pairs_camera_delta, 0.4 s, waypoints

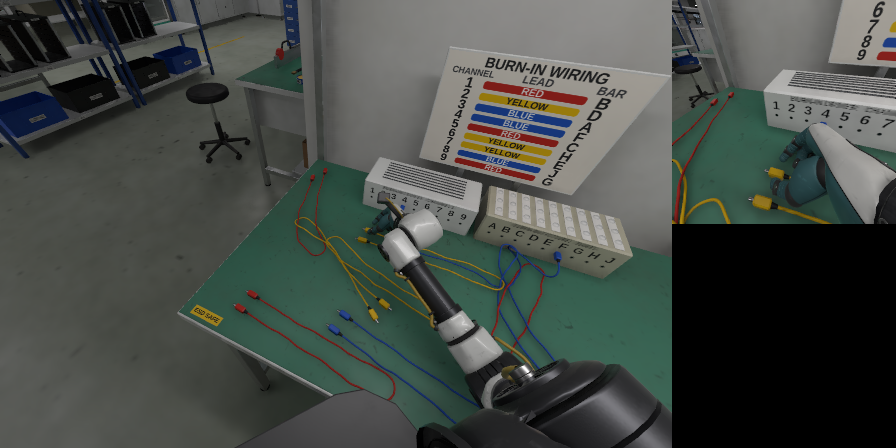R 110 6 798, -55 37 75, 43 -65 63, 14, tips 15 26 124, 16 67 126, 6 44 74, -10 40 66, -21 39 60. Base. Head -25 44. Camera 1435, 2 -69 -73

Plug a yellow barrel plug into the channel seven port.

position x=-6 y=+12 z=+19 rotation rx=+0.1 ry=+0.2 rz=+0.1 thumb thumb_x=+0 thumb_y=+0 thumb_z=+0 index index_x=+0 index_y=+0 index_z=+0 middle middle_x=-1 middle_y=+0 middle_z=+0 ring ring_x=+0 ring_y=+0 ring_z=+0 little little_x=+0 little_y=+0 little_z=-2 | base forward=+0 left=+0 turn_left=+0.0 | head pan=+0.1 tilt=+0.0
